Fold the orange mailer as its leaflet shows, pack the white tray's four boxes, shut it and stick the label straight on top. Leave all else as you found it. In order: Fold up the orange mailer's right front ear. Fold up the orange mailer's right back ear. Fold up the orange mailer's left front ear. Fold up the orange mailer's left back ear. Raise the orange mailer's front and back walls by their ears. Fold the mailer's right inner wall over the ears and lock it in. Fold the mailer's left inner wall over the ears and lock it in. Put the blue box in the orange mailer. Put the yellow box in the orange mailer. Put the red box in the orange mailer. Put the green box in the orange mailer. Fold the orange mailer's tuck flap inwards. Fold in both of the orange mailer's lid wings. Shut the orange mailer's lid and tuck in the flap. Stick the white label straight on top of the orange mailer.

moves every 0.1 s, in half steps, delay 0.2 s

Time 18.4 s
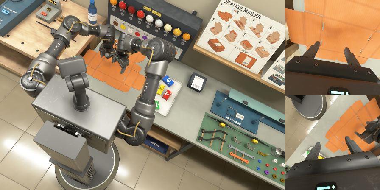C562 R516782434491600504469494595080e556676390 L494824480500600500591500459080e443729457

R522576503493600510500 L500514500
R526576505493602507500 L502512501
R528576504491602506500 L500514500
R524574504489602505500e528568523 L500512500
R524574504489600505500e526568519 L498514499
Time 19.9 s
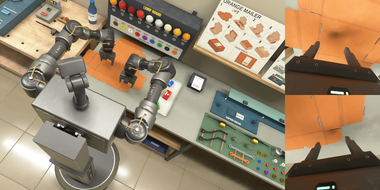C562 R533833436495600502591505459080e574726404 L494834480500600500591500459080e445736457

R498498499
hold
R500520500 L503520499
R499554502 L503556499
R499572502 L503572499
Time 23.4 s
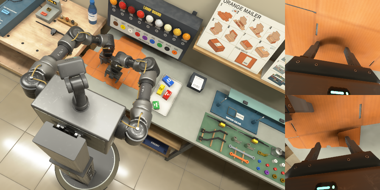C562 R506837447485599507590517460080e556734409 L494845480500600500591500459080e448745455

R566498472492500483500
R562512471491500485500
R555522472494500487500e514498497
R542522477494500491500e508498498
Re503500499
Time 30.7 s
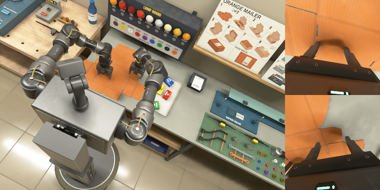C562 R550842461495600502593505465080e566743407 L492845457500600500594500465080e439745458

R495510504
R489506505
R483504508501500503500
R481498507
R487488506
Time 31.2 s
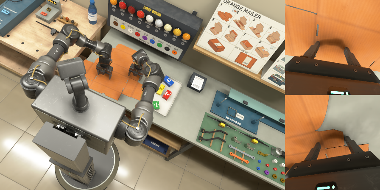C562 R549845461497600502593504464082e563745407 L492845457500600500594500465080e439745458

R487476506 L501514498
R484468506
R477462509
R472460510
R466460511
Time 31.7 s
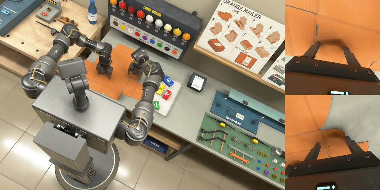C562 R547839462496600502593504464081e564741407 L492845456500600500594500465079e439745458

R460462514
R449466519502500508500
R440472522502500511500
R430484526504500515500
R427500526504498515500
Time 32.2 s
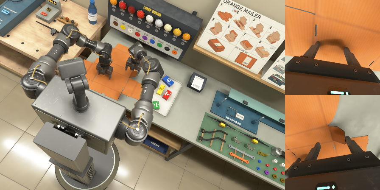C562 R540830465495600503593506464082e559735409 L492845456500600500594500465079e440745458

R429518527505498518500
R435534526505500518500
R451548520504500515500
R467558514504500512500
R478550512
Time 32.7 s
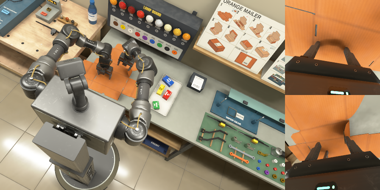C562 R523829471485599506592516465081e550740410 L492845456500600500594500465079e440745457

R487546508 L500508500
R495538504 L498480499
R502526501 L493450500
R509490489499500494500 L470440502
R517466475498500492500 L441454502
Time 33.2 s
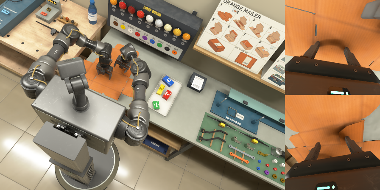C562 R519841472481598507592520465080e545748410 L491843456500600500594500465080e438742458

R517452463498500489500 L414476503
R510460449496500488500 L402490500
R499482432494500487500 L405500480498500499500
R492500418493500486500 L419502456498500496500e416500500
R489512411493500486500 L436504426497500493500e433504496
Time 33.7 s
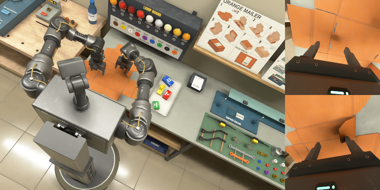C562 R522833464489599505593512465080e556738409 L474834457500600500594500465080e418737461

R489512416493500486500 L452504413497500493500
R491508444 L473504436
R497504476498500496500 L492502473498500499500
hold
hold
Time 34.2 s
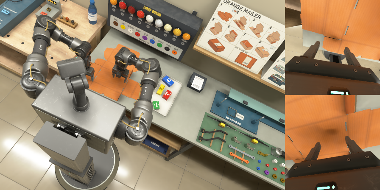C562 R520835446500600501593500465080e559737409 L461835441505600499593495465080e407738460

hold
hold
hold
R499498497
R499498497 L500500500
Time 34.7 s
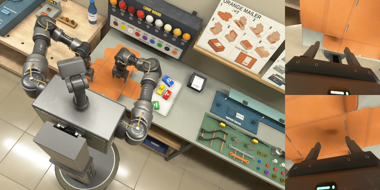C562 R520835446500600500593500464080e559737409 L461835441505600498593495465080e407738460

hold
hold
R498532496 L497528498
R496562492500502500500e483538503 L495554497501502498500
R496564492e486538500 L496560495
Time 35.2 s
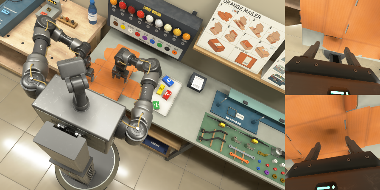C562 R520835446500600500593500464080e559738409 L461835441505600498593495465080e407740460

R498534499 L499540497
R500518500500500500500 L504520498
R501514498 L507506497
L513504494498500499500
L519502493
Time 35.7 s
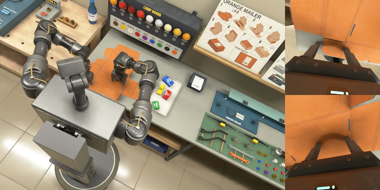C562 R519845445500600500593500464080e557744409 L461845441505600499593495464081e408746460

L518496495
L512488496
L508474498
L511466498
L518460495
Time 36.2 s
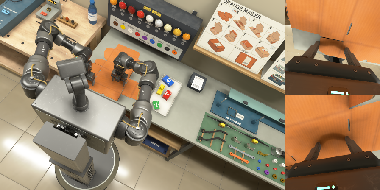C562 R519845445500600500593500464080e557744409 L463844439504600498593495464081e410745460

L523460494
L533458490
L541462489
L552464484497500493500
L561470480496502488500e528480502
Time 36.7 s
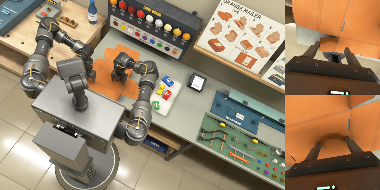C562 R519845445500600500593500464080e557744409 L466834438504600499593496464081e415738461

L569482476494502484500
L571496475494502484500
L571514475494500484500
L565530478494500484500
L550544485494500484500
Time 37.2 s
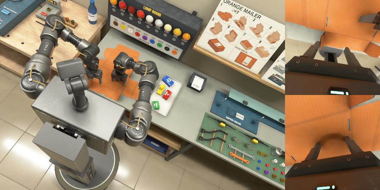C562 R519845445500600501593500464080e557744409 L481827432511599496593489464079e424736460

L535554490494500487500
L524550492497500491500
L513544494
L506536499
L499524504500500500500
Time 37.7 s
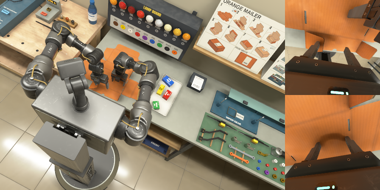C562 R519845445500600500593500464080e557744409 L491837429519598492591479465080e427747459

L486490514503500507500
L476458529505500511500
L478452555506500513500e501438506
L485466577504500515500
L492486595504500515500
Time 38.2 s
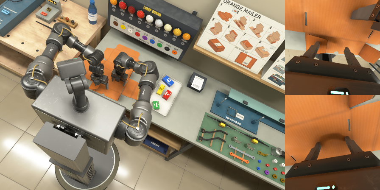C562 R519845445500600500593500464080e557744409 L488836432515599495592484464080e427742460

L493498605504500512500
L487504614503500507500
L479506618
L474508619502500501500
L474508619
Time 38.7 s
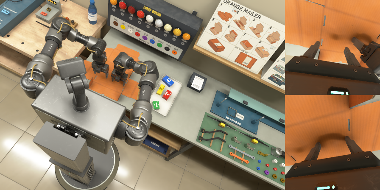C562 R519845445500600500593500464080e557744409 L485833457506600498593494464080e426737460

L474508619
L475508613
L485506574
L493504532
hold
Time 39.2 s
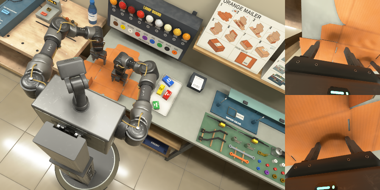C562 R519845445500600500593500464080e557744409 L479835485505600498593494464080e428738460

hold
hold
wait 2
L503502502
L505504503
L503504502
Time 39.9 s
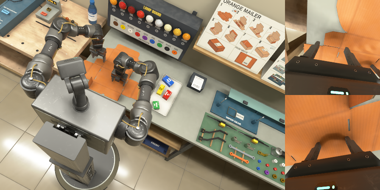C562 R519845445500600500593500464080e557744409 L478835487505600498593494464080e428738460

hold
hold
L502528501
L502552501e516530498
L500560500e515532496
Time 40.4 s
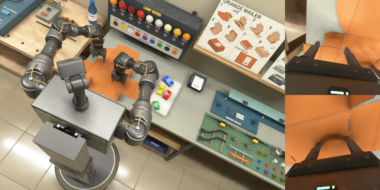C562 R519845445500600500593500464080e557744409 L479835487505600498593494464080e428739460

L503542502
L504522501
L507510497
L512506496
L518504495
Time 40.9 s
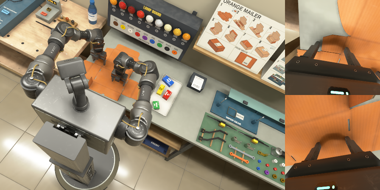C562 R519845445500600500593500464080e557744409 L479845487505600499593495464080e432744459

L518498495
L512488496
L509476497
L512466496
L519462493
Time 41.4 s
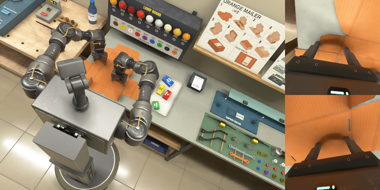C562 R519845445500600500593500464080e557744409 L481844486504600499593496464081e433743459

L524460492498500499500
L532462488
L542464484
L551466481497500493500
L560472478495500489500
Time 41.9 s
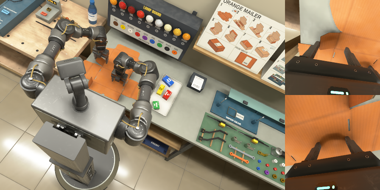C562 R519845445500600500593500464080e557744409 L484834485504600499593496464081e435736459

L567484475493500486500
L573498474492502483500
L571516473492502483500
L563532477494500484500
L550546483494500487500
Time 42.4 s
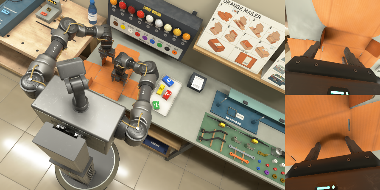C562 R519845445500600501593500464080e556744409 L499827479511599496593488464079e441735458

L535556487495500489500
L527550492
R501510498 L514546497
R502486497 L504538501
R507462493503500499500 L498524503
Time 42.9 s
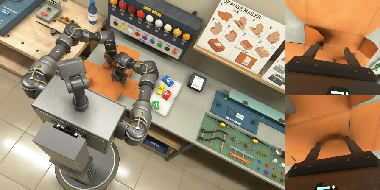C562 R519845445500600500593500464080e557744409 L509837475519598493591480464080e446745456

R522450478512500496500 L483492508502500504500
R535460458520500492500 L465466513503500509500
R543480442525500490500 L445460521506500513500
R539490434529500488500 L434472528507500519500
R517498430528500490500 L434496538506500521500
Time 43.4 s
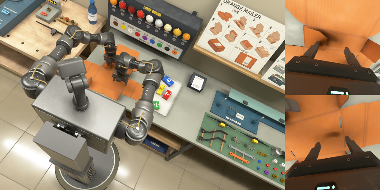C562 R525837438505599512593500464080e568736406 L503836477514599495592486464080e443742457

R495502432525500490500 L447512547503500517500
R482508433523500491500 L460526553500500514500
R476510434522500488500e421512525 L470528552498500511500
R472510434524500489500e381500532 L484518535498500506500
R474508437523500491500e363500527
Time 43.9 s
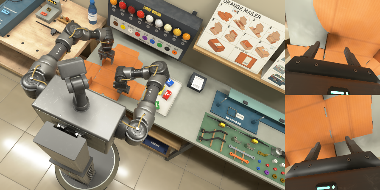C562 R525837422512594532593500464080e564738407 L491838488500600497593498464080e448743455

R484504458513500494500 L497500501
hold
R503502499501502498500
hold
hold
